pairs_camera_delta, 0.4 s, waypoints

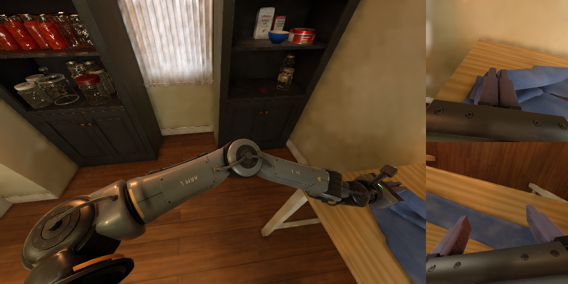R 437 326 154, 0 71 71, -53 -60 60, 94. L 609 151 471, 98 -2 21, 16 70 -70, 6. Base. Head 58 45. Camera 1334, 0 -71 -71

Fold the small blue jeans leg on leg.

R: position x=-1 y=+1 z=+0 | L: position x=+11 y=+18 z=-18 rotation rx=+0.0 ry=+1.7 rz=+1.4 grip=+1 | base forward=+1 left=-3 turn_left=+2.1 | head pan=-0.1 tilt=+0.0
